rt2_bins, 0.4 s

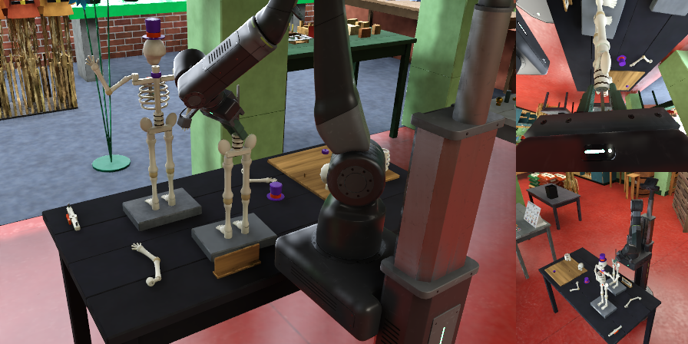R 394 89 332, 9 -59 -80, 99 17 -1, 27. Base. Camera -631 731 814, 74 -51 -44, -56 -83 3

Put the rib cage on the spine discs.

0 127 132 133 128 128 128 161 128 128 128
